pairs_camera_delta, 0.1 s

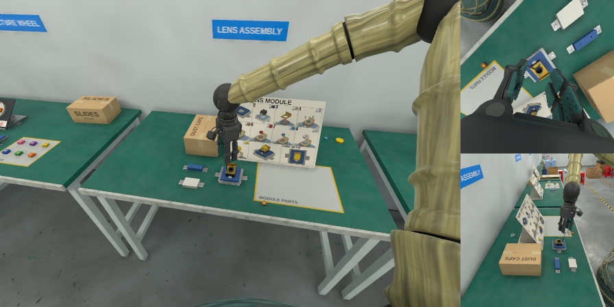R -11 -1 774, -1 72 70, -45 -62 64, 46. Base. Camera 667, 0 -76 -65

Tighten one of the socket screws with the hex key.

position x=+0 y=+1 z=+0 rotation rx=+0.5 ry=-19.4 rz=-18.7 | base forward=+0 left=+0 turn_left=+0.0
